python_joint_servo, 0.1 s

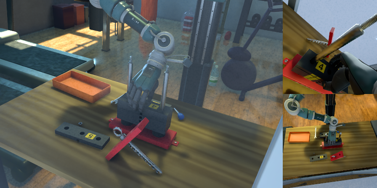R joints 65 31 -109 106 19 -76 100, 478 -51 920, -1 -10 -100, 100 -7 0, 49, tips 16 15 124, 21 77 125, 4 80 125, -13 81 121, -28 75 109. Torso joints 884. Base. Camera 1184 241 1395, -80 -35 -49, -44 90 7
arm.servo_j([1.131, 0.547, -1.907, 1.850, 0.337, -1.326, 1.743])
arm.gripper.move(0.049)
arm.move_thumb(0.016, 0.015, 0.124)
arm.move_index(0.021, 0.077, 0.125)
arm.move_middle(0.004, 0.080, 0.125)
arm.move_ring(-0.013, 0.081, 0.121)
arm.move_little(-0.028, 0.075, 0.109)
torso.move(0.884)
base.move(0.000, 0.000, 0.000)

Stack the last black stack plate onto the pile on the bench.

arm.servo_j([1.137, 0.550, -1.902, 1.860, 0.347, -1.332, 1.740])
arm.gripper.move(0.034)
arm.move_thumb(0.018, 0.045, 0.117)
arm.move_index(0.021, 0.060, 0.122)
arm.move_middle(0.004, 0.067, 0.123)
arm.move_ring(-0.012, 0.077, 0.121)
arm.move_little(-0.028, 0.074, 0.109)
